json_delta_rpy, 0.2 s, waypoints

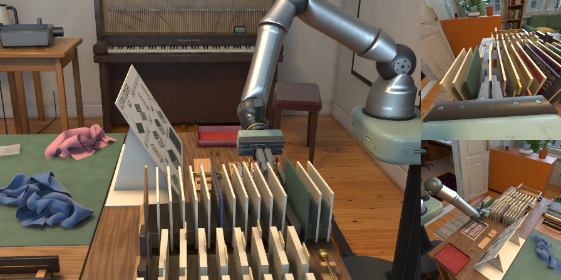R 494 406 109, -6 94 -35, 100 7 2, 4. Base. Camera 689 1434 575, -5 -93 -35, -100 6 1

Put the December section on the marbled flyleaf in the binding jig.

{"arm": {"position": {"x": -4.0, "y": 0.9, "z": -0.6}, "rotation": {"roll": -0.1, "pitch": 0.8, "yaw": 1.1}, "grip": 0.00}, "base": {"forward": 0.0, "left": 0.2, "turn_left": 0.0}}
